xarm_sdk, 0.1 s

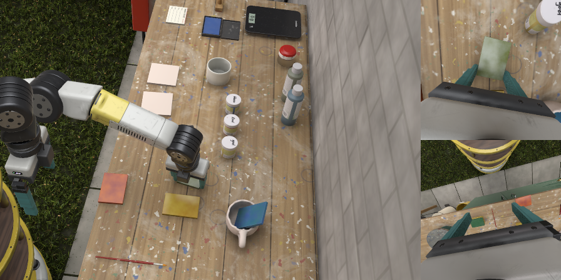R 506 -84 295, 0 0 -100, 0 100 0, 110. L 813 166 15, 5 25 -97, 98 -20 0, 69. Camera 861 -637 1211, 0 63 -78, 99 10 7
right.set_servo_cartesian([505.8, -84.3, 294.9, -180.0, -0.1, 180.0])
right.set_gripper_position(850)
left.set_servo_cartesian([812.5, 166.3, 15.0, 180.0, -15.0, 78.3])
left.set_gripper_position(536)

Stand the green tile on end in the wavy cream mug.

right.set_servo_cartesian([506.1, -84.3, 294.8, -180.0, -0.1, 180.0])
left.set_servo_cartesian([815.4, 165.6, 26.9, 178.2, -14.6, 80.0])
left.set_gripper_position(465)
